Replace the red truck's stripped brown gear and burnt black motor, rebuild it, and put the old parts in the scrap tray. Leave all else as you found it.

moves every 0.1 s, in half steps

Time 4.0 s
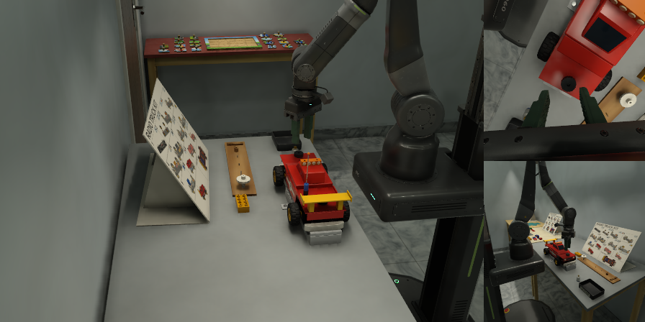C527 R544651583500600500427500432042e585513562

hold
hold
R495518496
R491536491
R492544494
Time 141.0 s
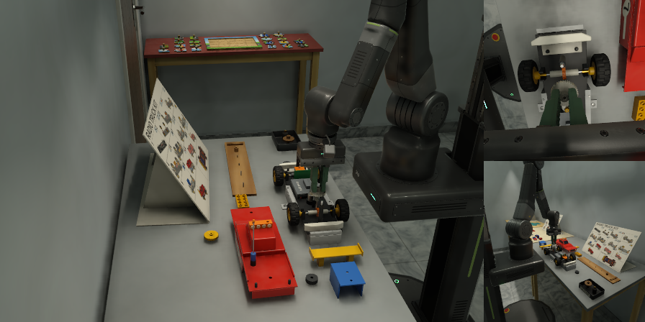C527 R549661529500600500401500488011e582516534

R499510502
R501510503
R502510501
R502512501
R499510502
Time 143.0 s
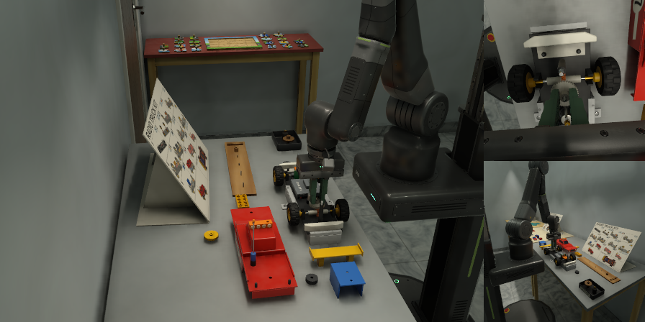C527 R549670529500600500401500488024e573522527

hold
R499500502
R499496502
R500476500
R500452500
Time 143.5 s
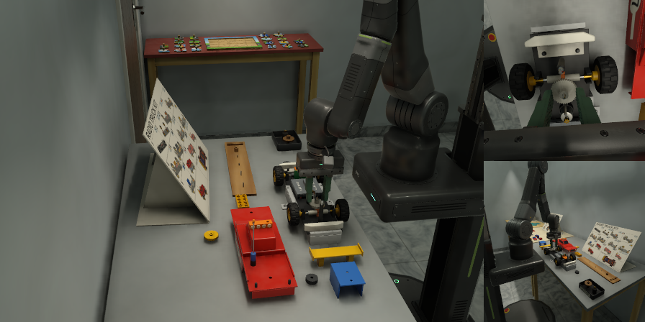C527 R548666529500600500401500488032e575521529

R486434497500496500500
R468434493500488500517
R440464486500480500500
R416498481501472498500
R402518476501468498500
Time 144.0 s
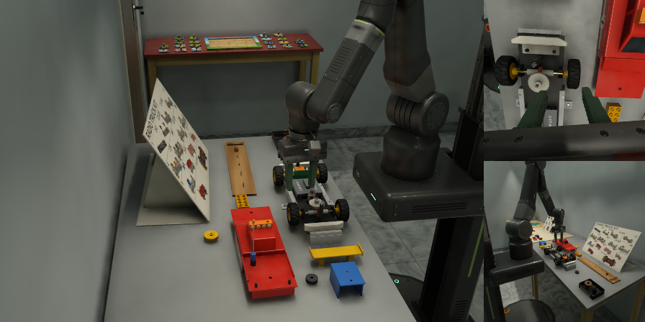C527 R534657525501600500404501472049e580517535

R401522476500468500500
R404522477501468503500
R404520477501468503500
R404518477499468502500
R405518476500468500500
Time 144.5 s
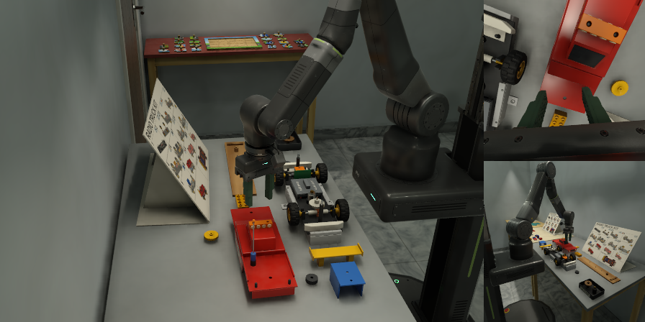C527 R508663519500600500417500445049e561527529

R407520476500468500500
R406522478499468502500
R408528479499470502500
R417534479499472502500
R441542484499478502500
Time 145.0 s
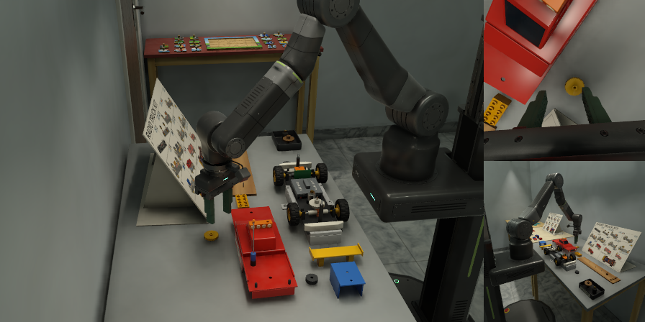C527 R484671513500600500435500424049e545541524

R464542491499488502500
R486526497
R496508500500498500500
hold
hold
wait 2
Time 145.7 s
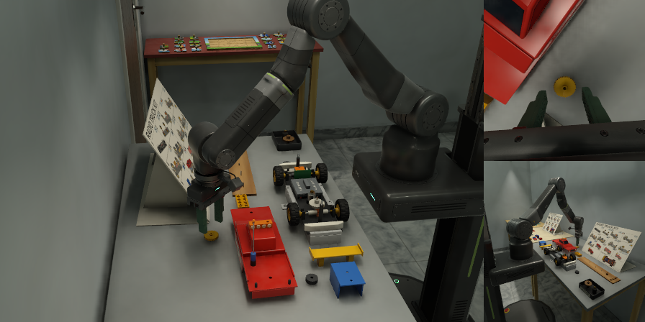C527 R480676512501600500438501421049e540547522

R504498502
hold
hold
hold
R500520500
R500540500
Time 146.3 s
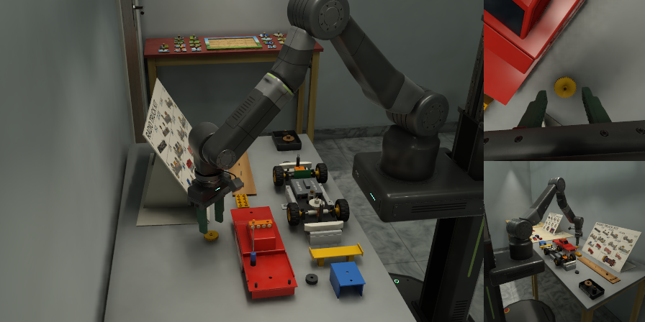C527 R481677512500600500438500422049e539548522

R500542500
R502528501499502502478
R502516501
R502506501
hold
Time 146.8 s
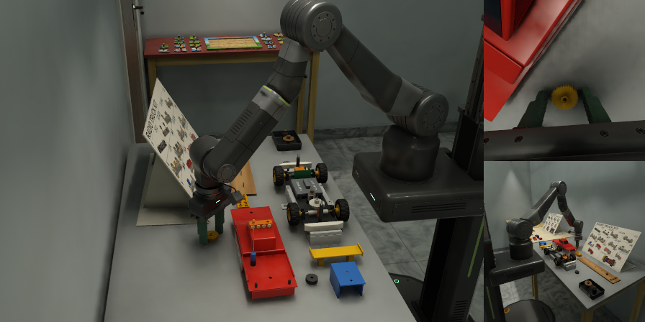C527 R480685512500600500437500422046e536552521

hold
hold
hold
hold
R505470503
R513440504500504500500
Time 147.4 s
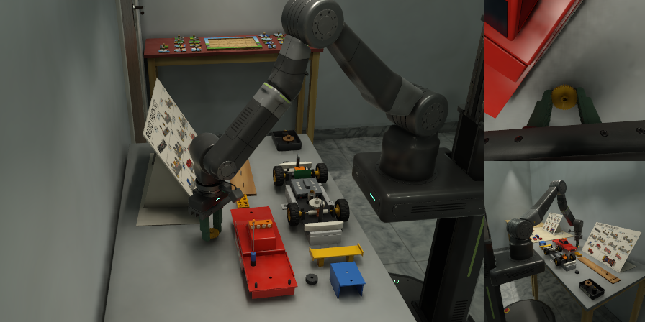C527 R481681512500600500437500422033e537551521

R530416511500510500500
R548414517500514500500
R572432526500522500500
R591458533501530498500
R600474536501534498500
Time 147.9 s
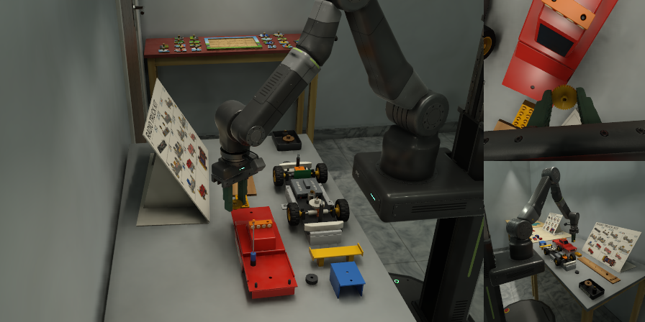C527 R498664518500600500423500436033e553534527

R602478537500534500500
R604478538500534500500
R604480538500534500500
R605480536501534498500
R605480536499534497500
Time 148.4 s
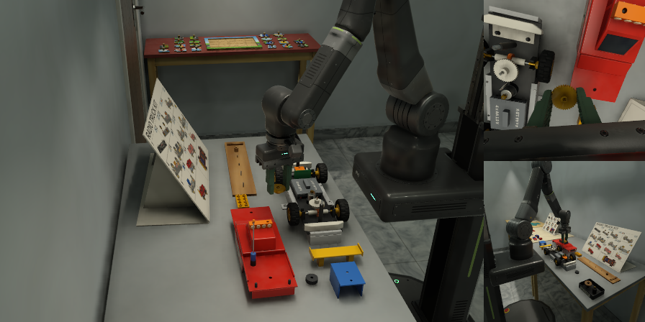C527 R526659528500600500407500464033e570521534

R604480538498534499500
R600484536500532500500
R587498532501528498500
R566516524501522498500
R538526514500512500500
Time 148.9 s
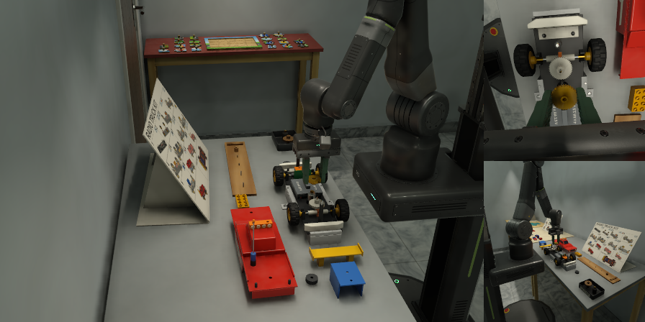C527 R548659536500600500401500488033e584515539

R513526504500504500500
R502518501
R500508500
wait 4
R500500500
hold
R500500500
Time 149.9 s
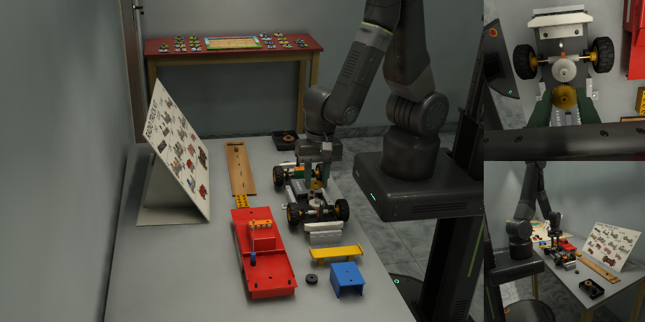C527 R548662536500600500401500489033e580517536

hold
hold
R499502502
R499506502
R499510502
R499510502
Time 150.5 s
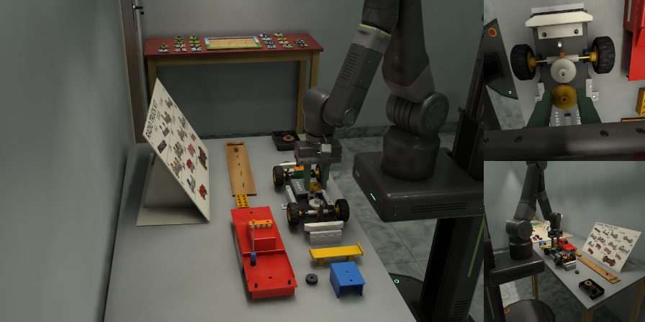C527 R548664536500600500401500489033e578517536

R500510500
R500510500
R502510501
R502510501
R502510501
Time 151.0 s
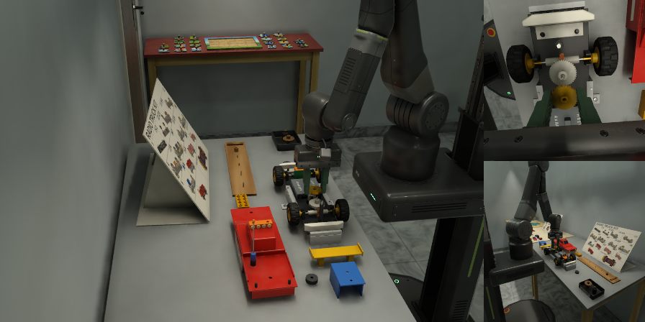C527 R548666536500600500401500489033e575519534

R502510501
R502508501
R500510500
R500510500
R499510502
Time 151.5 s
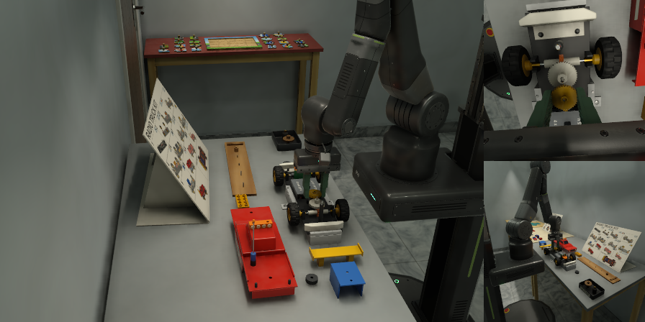C527 R548669536500600500401500489033e572521531

R501508503
R502510501
R502508501
hold
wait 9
R502500501500500500516
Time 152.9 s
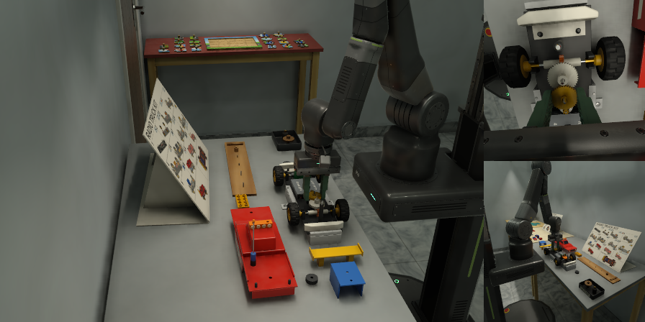C527 R548671536500600500401500489033e569523530

hold
hold
hold
R500494500
R501472498
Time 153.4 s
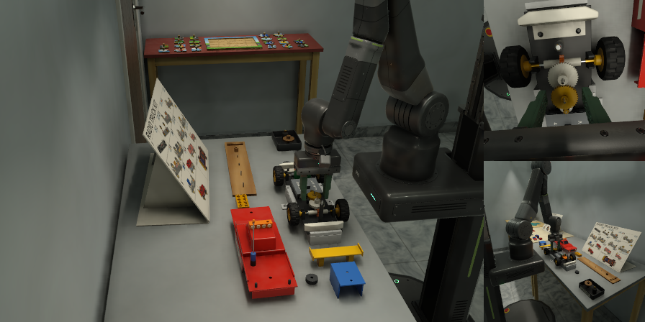C527 R548670536500600500401500489049e570522530

R502456487500500500523
R506458456
R510472425
R512488403
R512498399
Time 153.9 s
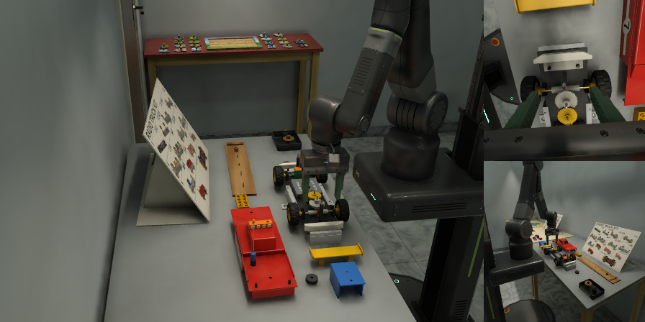C527 R550663519500600500401500489072e582518529

R513504397
R513506397
R515508398
R512508399
R512508399
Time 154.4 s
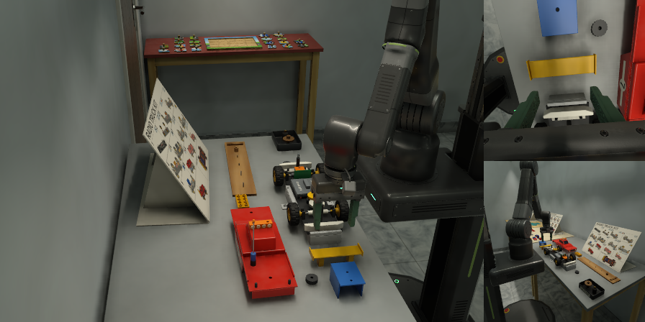C527 R553664492500600501401500489072e586522515

R512508399
R514506400
R513510406
R510518425
R507522450
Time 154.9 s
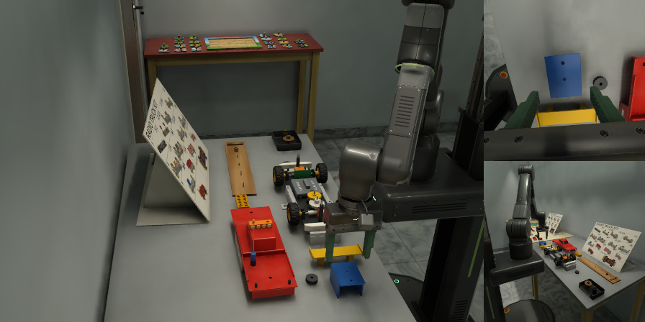C527 R556667469500600501401500489072e589528502

R503514477
R501504494
hold
hold
hold
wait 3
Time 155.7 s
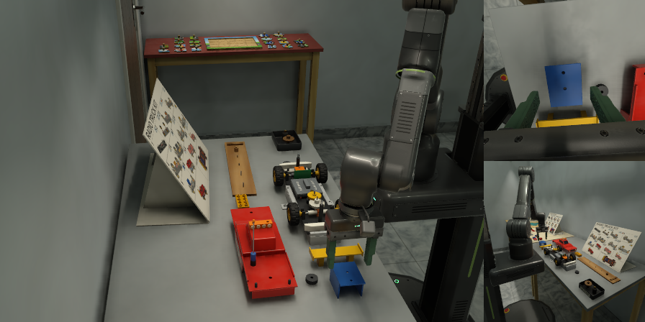C527 R556669466500600500401500489072e589530499

R499516502500498500500
R497532501
R497536501
R499532502
R501526503
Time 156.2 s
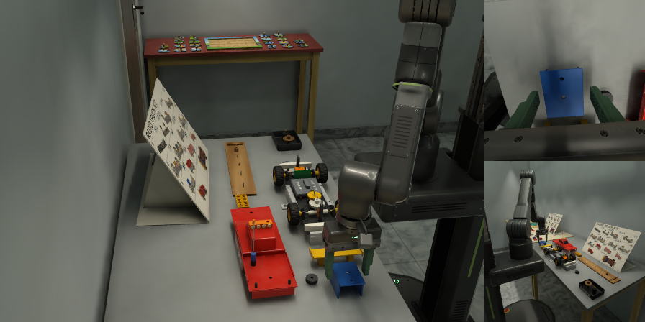C527 R556677466500600500401500488072e586535494

R501518503500500500473
R502510501
hold
hold
hold
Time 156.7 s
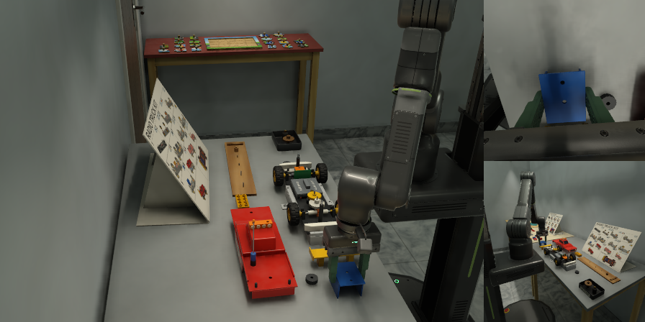C527 R556679466500600500401500488054e585537492

hold
hold
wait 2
R500472509500500500504
R497444519
R496424540
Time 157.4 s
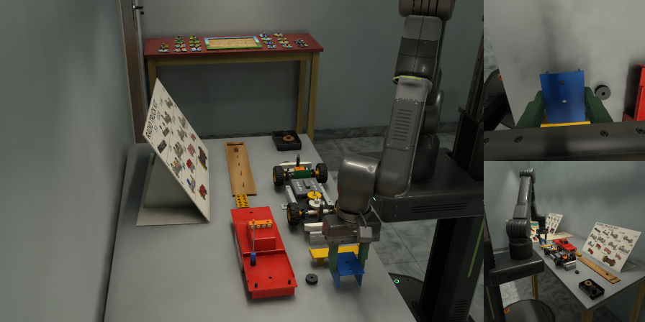C527 R556671468500600500401500488052e587532497

R494422562
R492432583
R491446596
R488454601
R489458604500502500500
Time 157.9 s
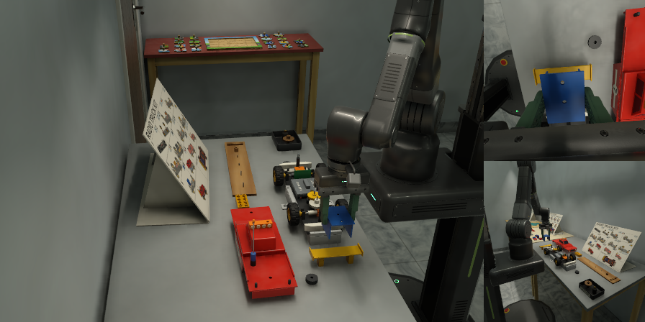C527 R553656491500600500401500488052e591519519

R489462604
R488466606
R489478608
R488492610
R487500612
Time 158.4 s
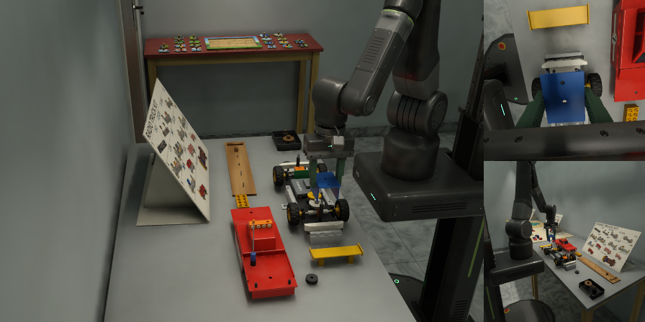C527 R550650520501600499401501489052e594513538

R487508607
R492528585
R494546557
R495546529
R497534510
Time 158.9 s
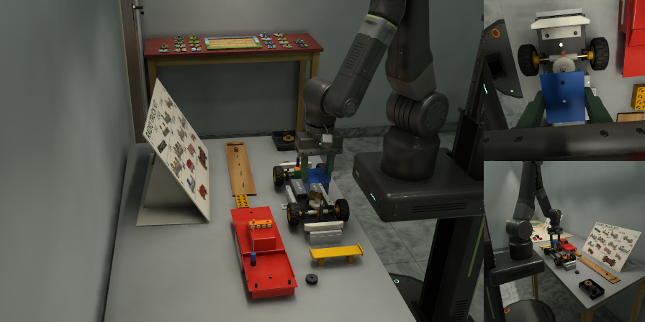C527 R548658536501600500401501488052e585514540

R501518503
R502508501
hold
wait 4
R501500498
hold
